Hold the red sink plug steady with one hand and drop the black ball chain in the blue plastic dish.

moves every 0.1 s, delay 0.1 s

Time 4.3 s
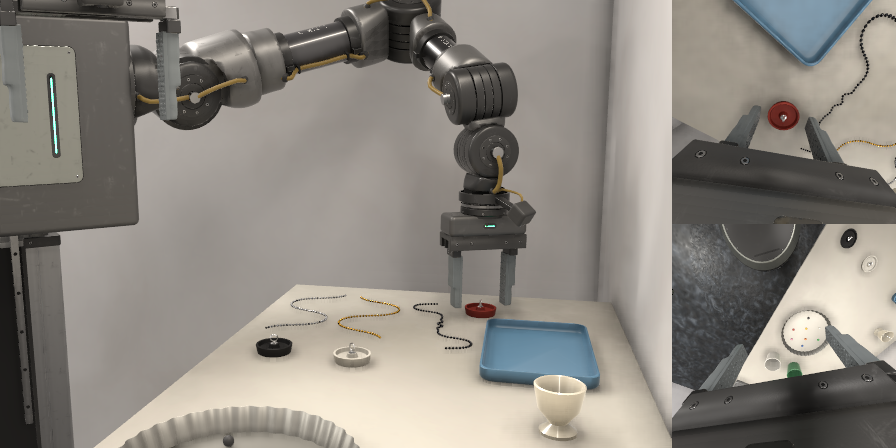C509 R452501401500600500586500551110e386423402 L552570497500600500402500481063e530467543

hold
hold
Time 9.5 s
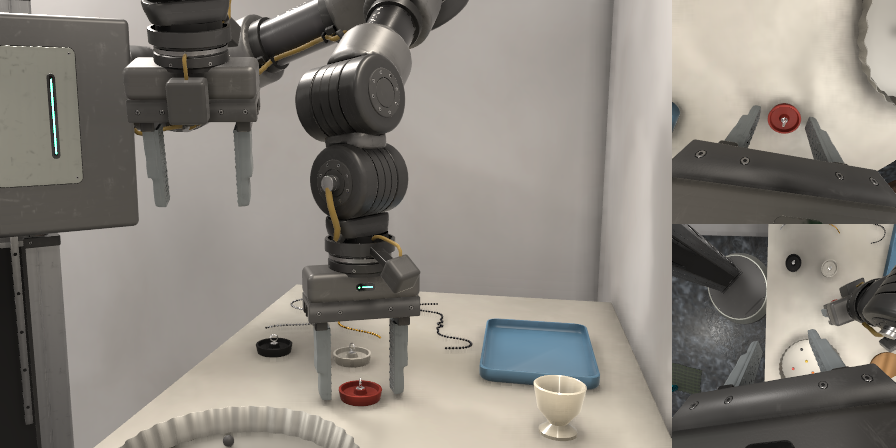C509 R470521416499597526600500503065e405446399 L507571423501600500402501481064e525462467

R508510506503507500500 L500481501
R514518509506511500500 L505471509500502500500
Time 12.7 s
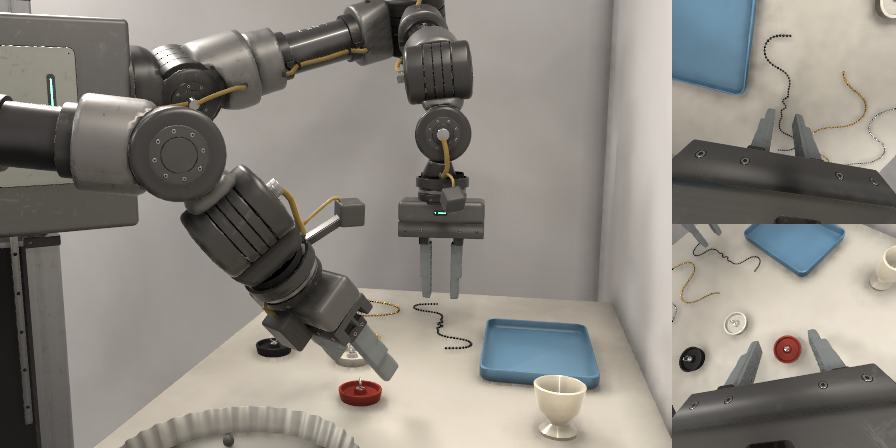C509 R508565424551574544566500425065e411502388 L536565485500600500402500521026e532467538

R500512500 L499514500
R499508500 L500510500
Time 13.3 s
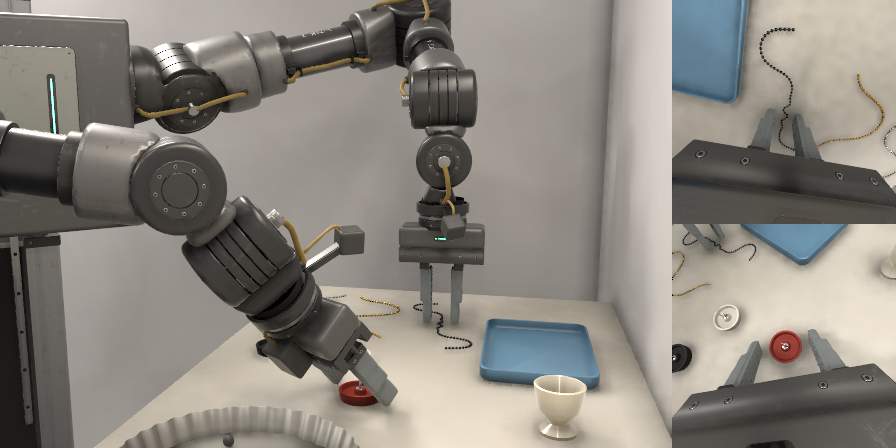C509 R508570424551574544566500425065e412504389 L536571485500600500402500521026e533469536

hold
hold
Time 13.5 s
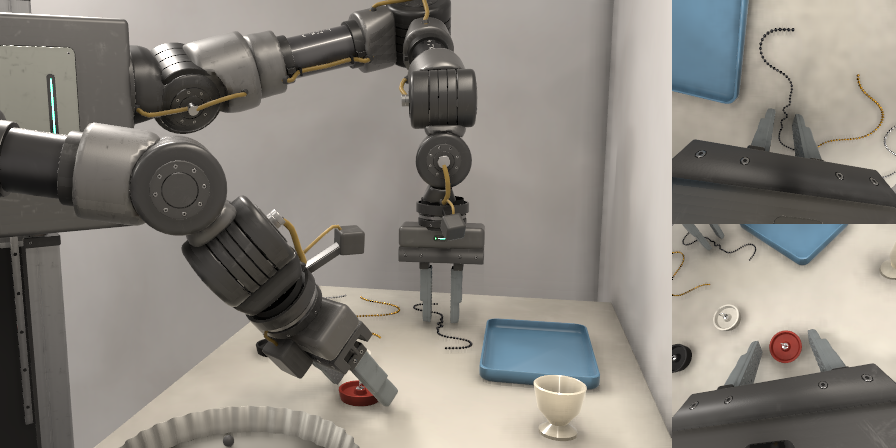C509 R508570424551574544566500425057e412504389 L536571485500600500402500521026e533469536

hold
hold
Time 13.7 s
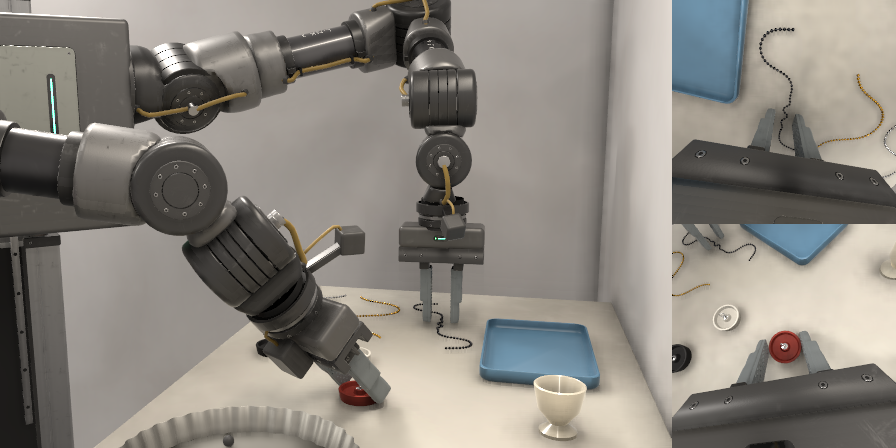C509 R508570424551574544566500425044e412504389 L536571485500600500402500521026e533469536

hold
R499499500500500500496
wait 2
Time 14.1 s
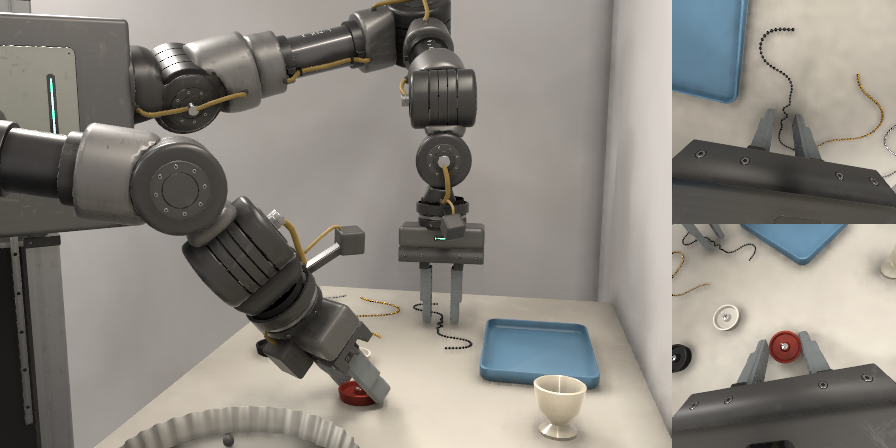C509 R508570424550574544566500425044e412504389 L536571485500600500402500521026e533469536

R500500500
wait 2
L500501500
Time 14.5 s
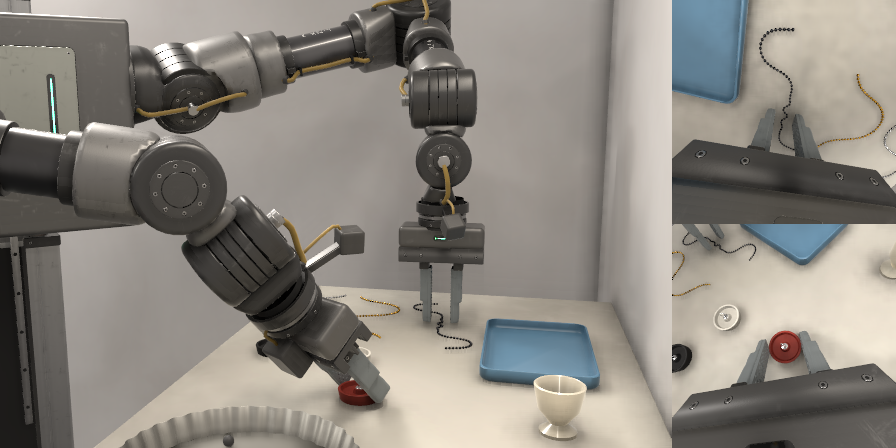C509 R508570424550574544566500425044e412504389 L536571485500600500402500521026e533469536

L500503501500499501500
L500505501
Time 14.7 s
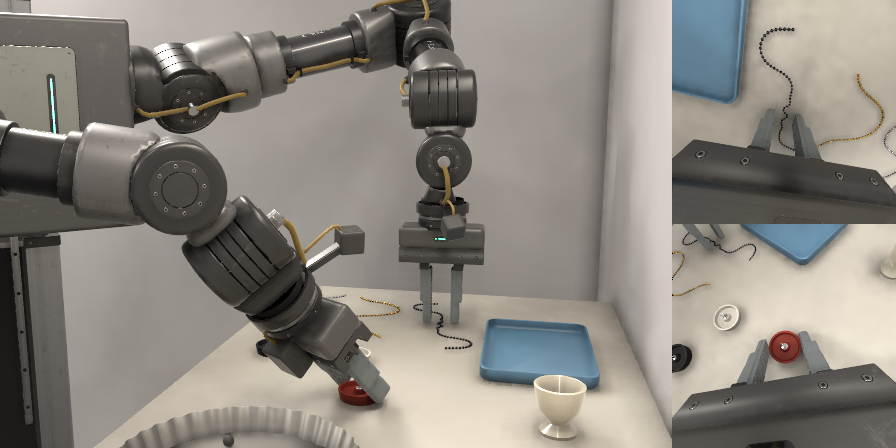C509 R508570424551574544566500425044e412504389 L536571485500600500402500520026e533470536

L499506501
L499506500
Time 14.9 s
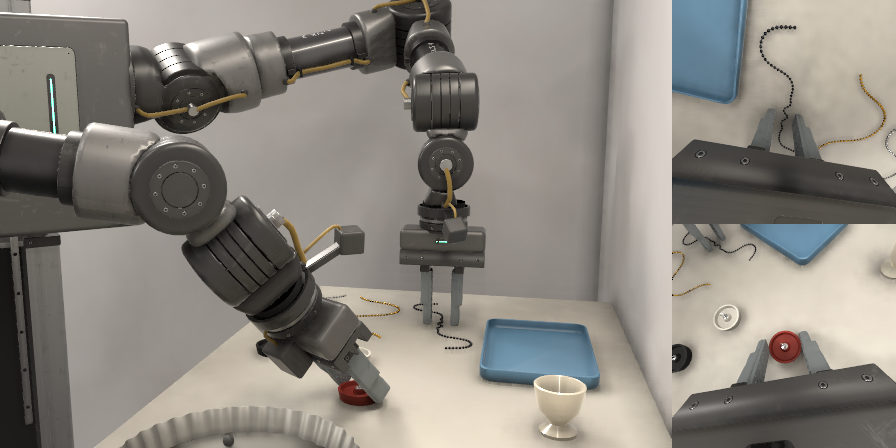C509 R508570424550574544566500425044e412504389 L536572485499600500402499520026e533470536

L500500500
hold
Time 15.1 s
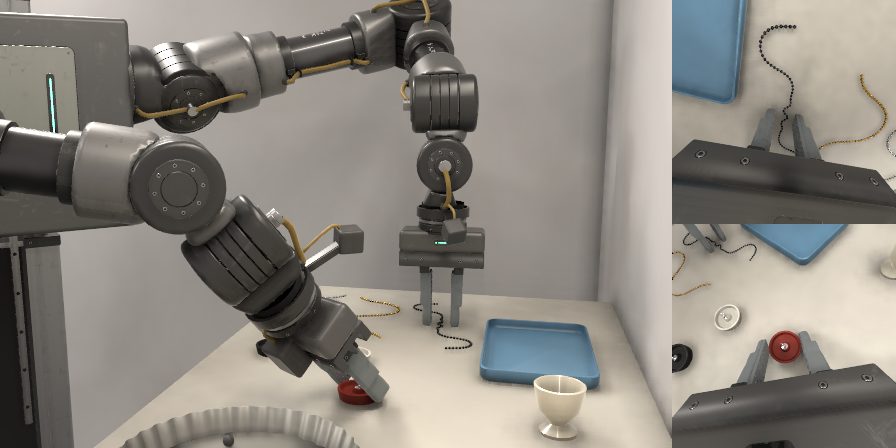C509 R508570424551574544566500425044e412504389 L536572485500600500402500520026e533470536

L500500500
hold
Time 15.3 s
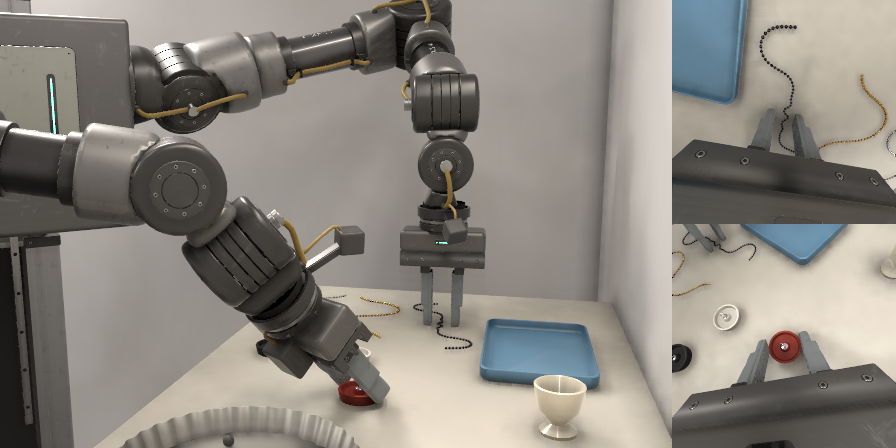C509 R508570424550574544566500425044e412504389 L537572485499600500402499520026e533470536

hold
hold
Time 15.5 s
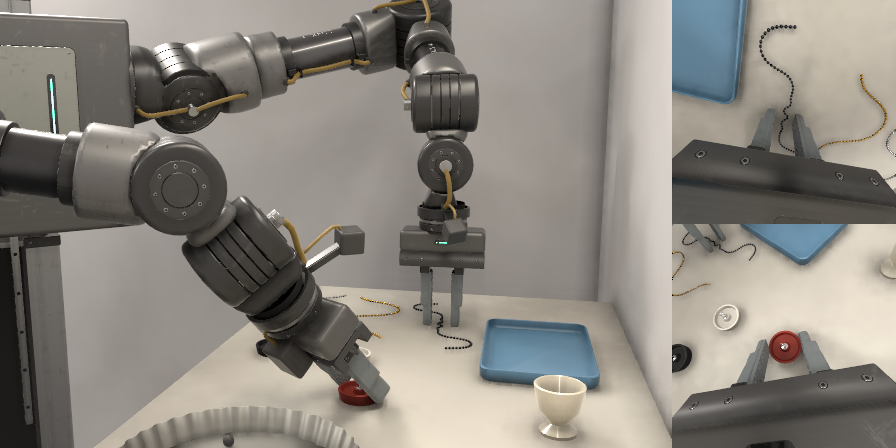C509 R508570424551574544566500424044e412504389 L536572485500600500402500520026e533470536

L500500500500500500474
hold
hold
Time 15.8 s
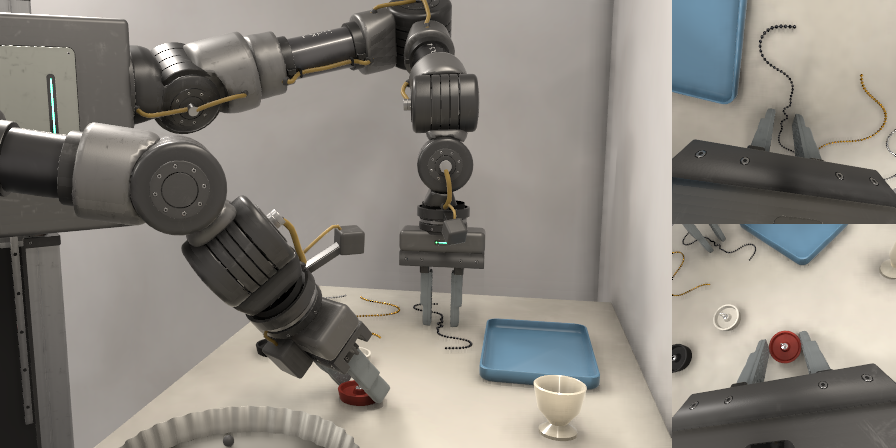C509 R508570424551574544566500425044e412504389 L536572485500600500402500520022e533470536

L499500500
hold
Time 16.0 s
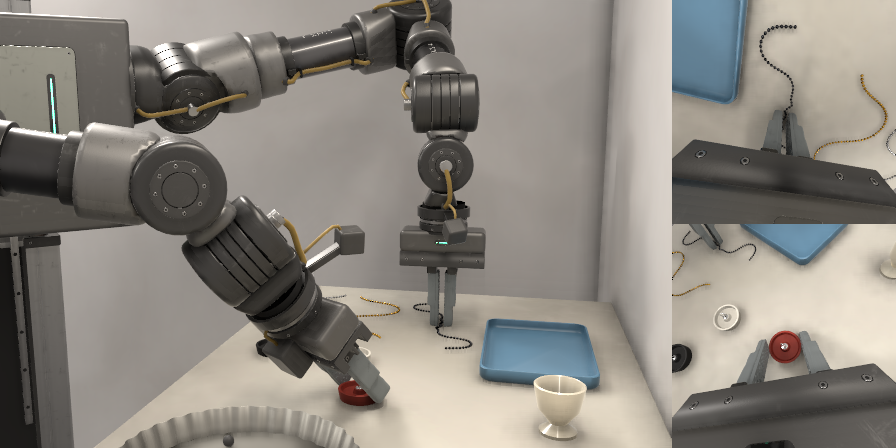C509 R508570424550574544566500425044e412504389 L537572485500600500402500520003e533470536

hold
L500499500
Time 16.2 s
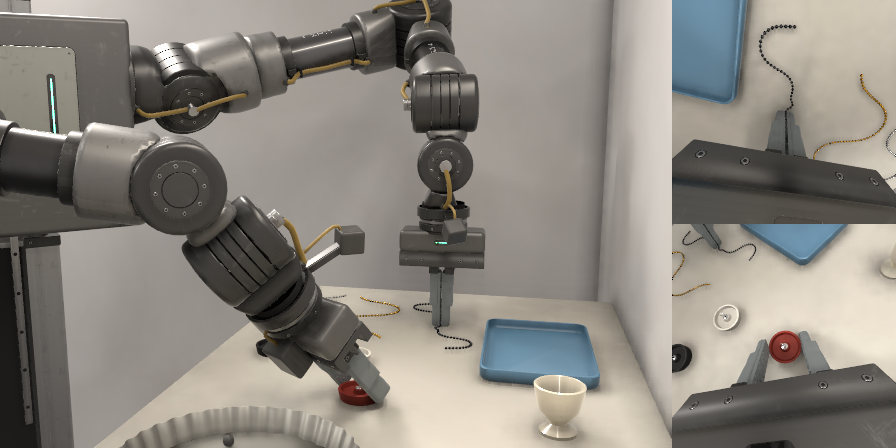C509 R508570424550574544566500425044e412504389 L536572485500600500402500520001e533470536

L500493500
L500484500
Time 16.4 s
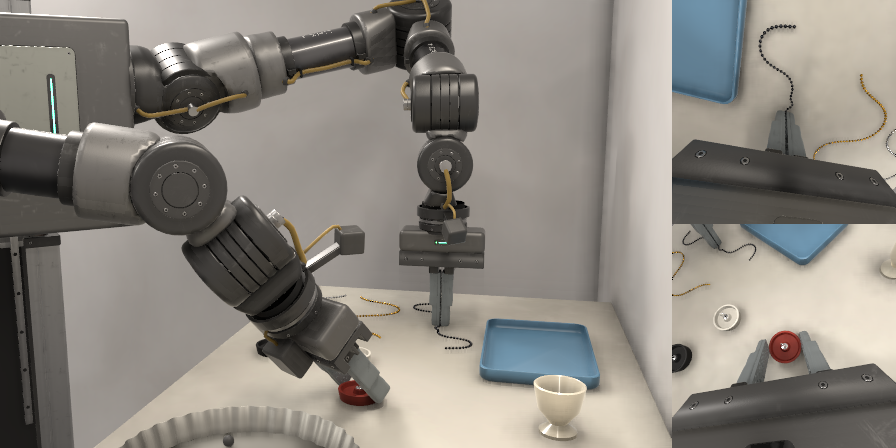C509 R508570424550574544566500425044e412504389 L536572485500600500402499520001e533470537

L500472499
L501463498
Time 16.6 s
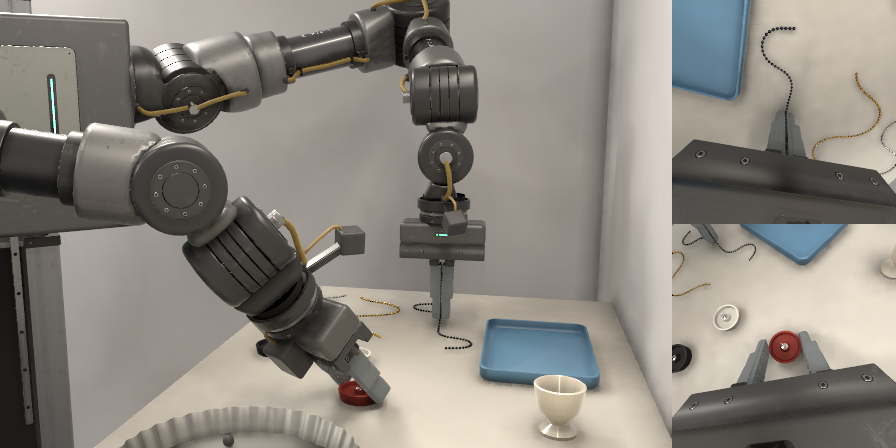C509 R509570424550574544566500425044e412504389 L536567485500600500402500520001e532468538

L502456497
L503452497e488469503
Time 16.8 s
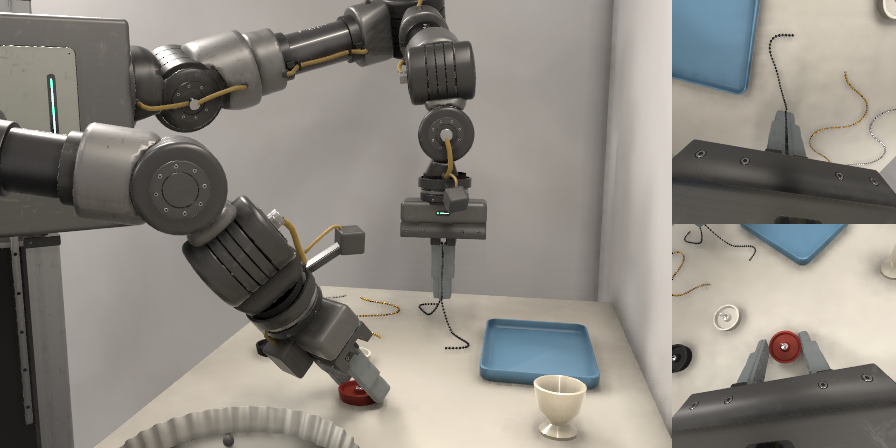C509 R508570424550574544566500425044e412504389 L537558485500600500402500520001e530464540

L504449496e484459499
L505449495e483459497
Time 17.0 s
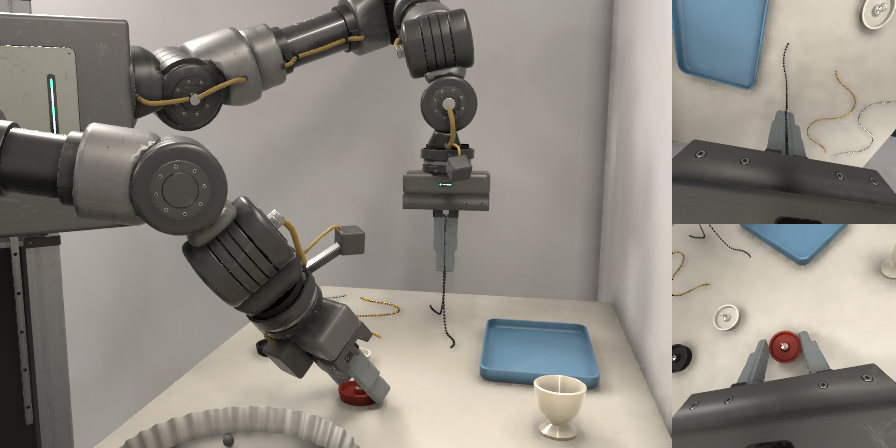C509 R508570424550574544566500425044e412504389 L538548484500600500402500520001e527456540

L507449493
L508451492e483464492
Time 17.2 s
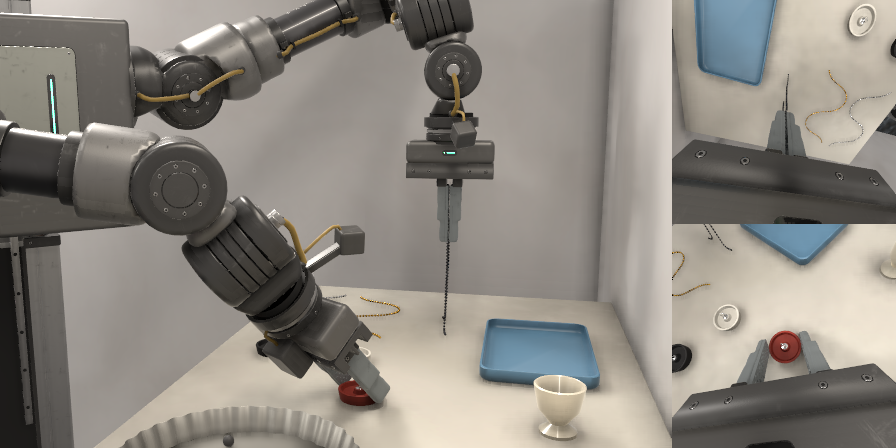C509 R508570424551574544566500425044e412504389 L539540483500600500402500520001e526452539

L508460493e482464489
L507469493e485471490
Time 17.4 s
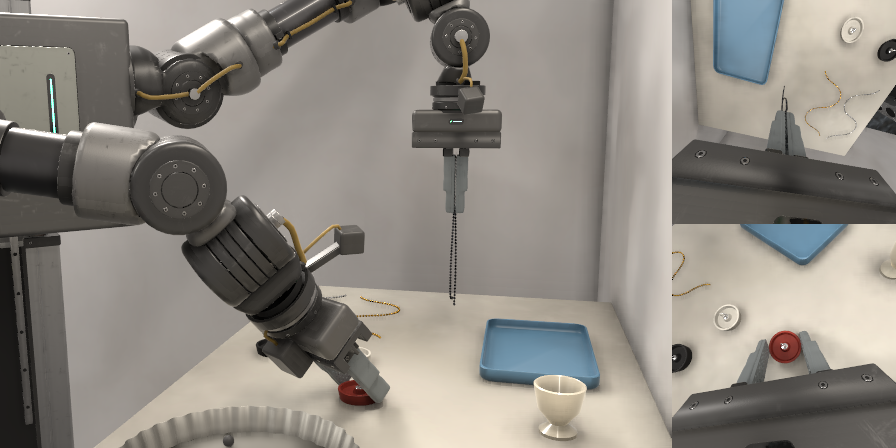C509 R508570424550574544566500425044e412504389 L541529481500600500402500520001e520441537

L504483496e492486494
Le497495498
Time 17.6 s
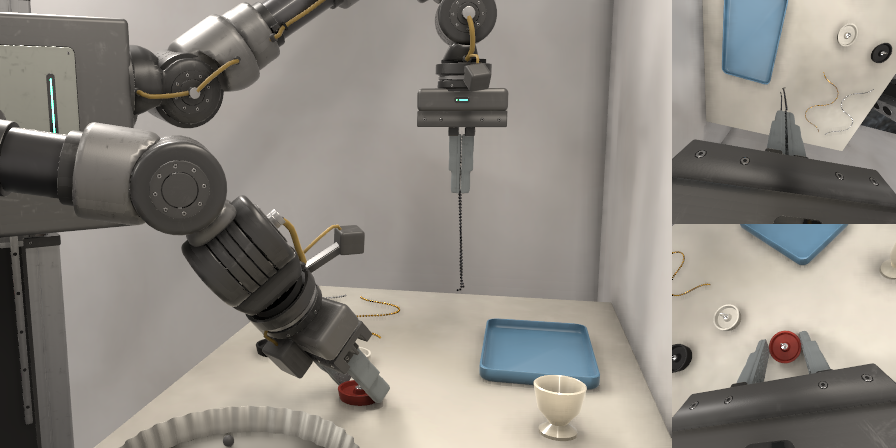C509 R508570424551574544566500425044e412504389 L542525480500600500402500520001e518438535

hold
hold
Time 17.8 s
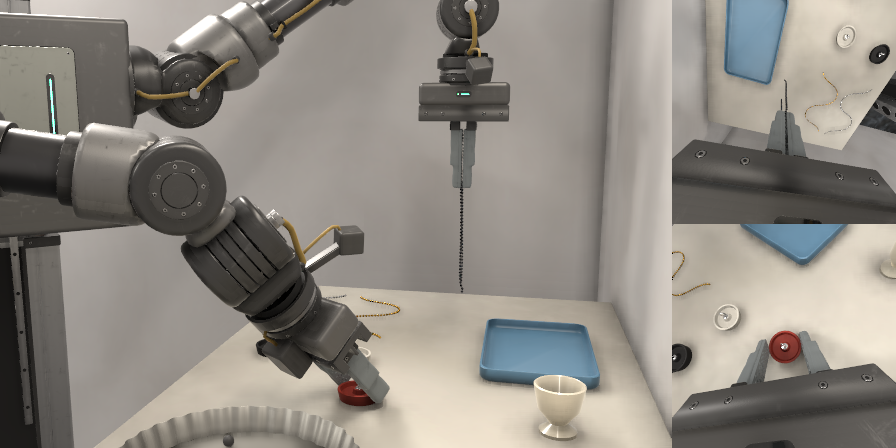C509 R508570424550574544566500425044e412504389 L542525480499600500402499520001e518437535

hold
hold
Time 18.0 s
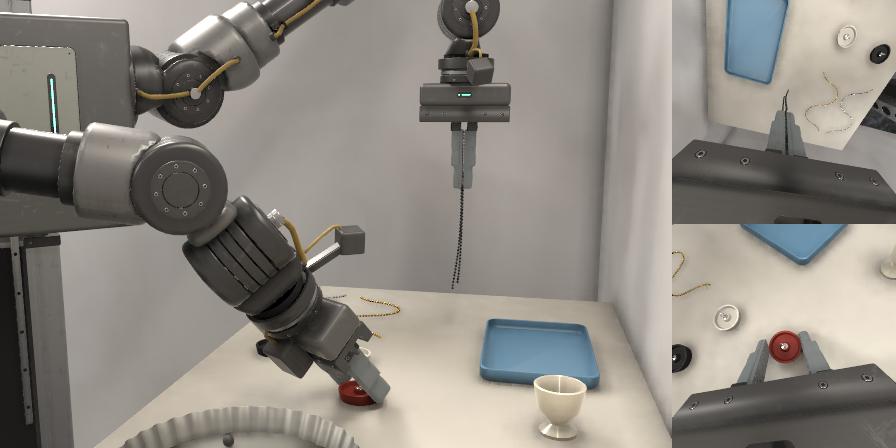C509 R508570424550574544566500425044e412504389 L542525480499600500402499520001e518437535

L504499496
L510499491
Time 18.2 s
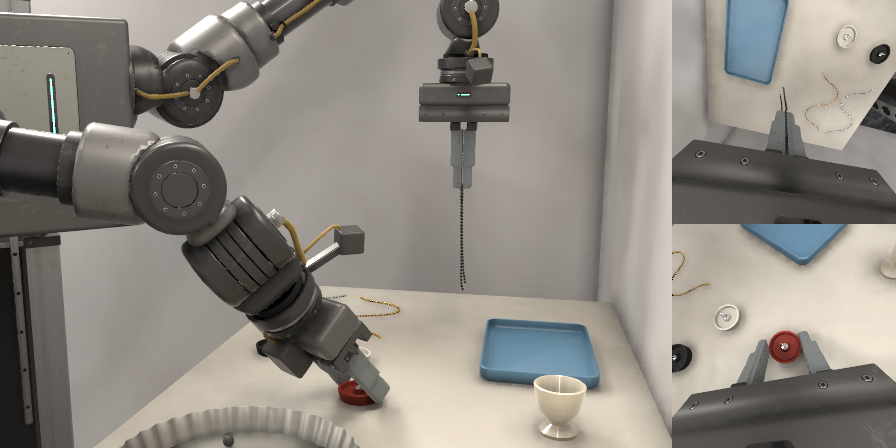C509 R508570424551574544566500425044e412504389 L542525480499600500402500520001e518437535

L517499485
L521499480
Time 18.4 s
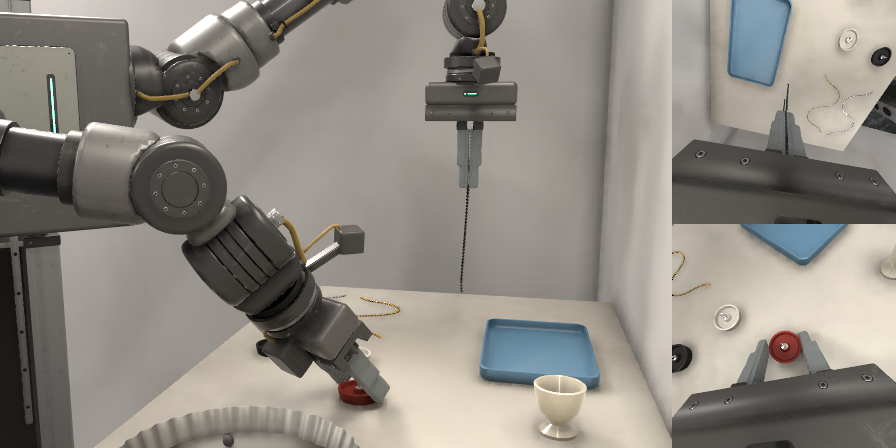C509 R508570424551574544566500424044e412504389 L546525477499600500402499520001e519437531

L527500474
L531502471
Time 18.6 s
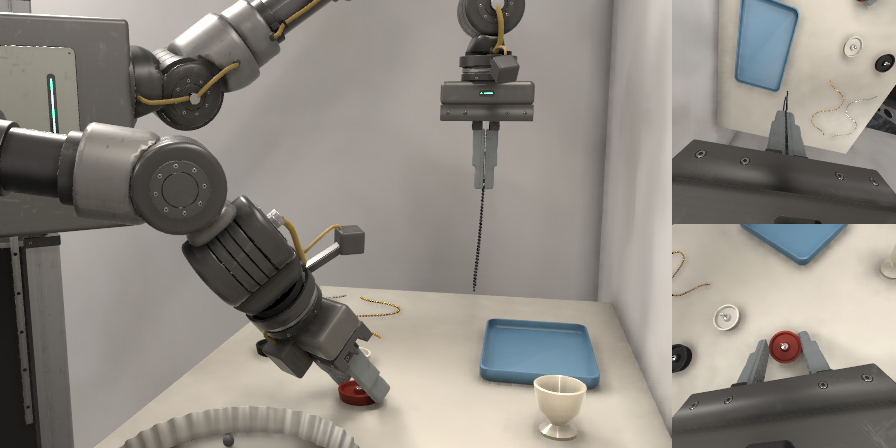C509 R508570424551574544566500424044e412504389 L551525472499600500402499520001e520436524

L530504472
L525506476
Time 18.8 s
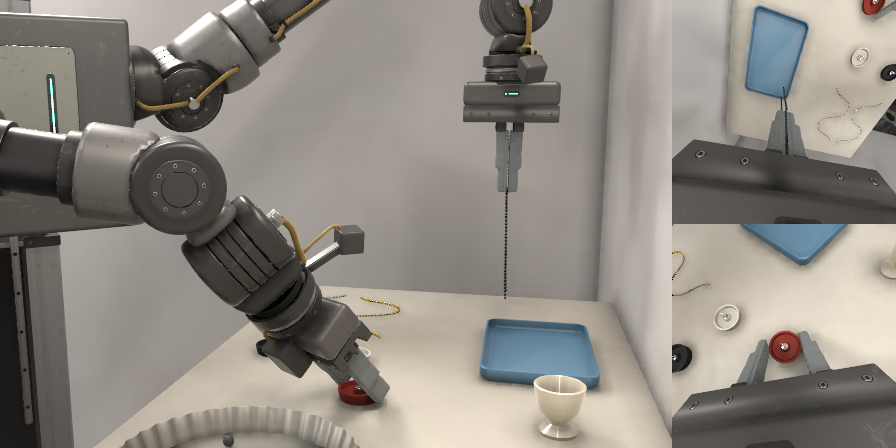C509 R508570424551574544566500424044e412504389 L556525468499600500402499520001e521436520

L518507483
L512508489
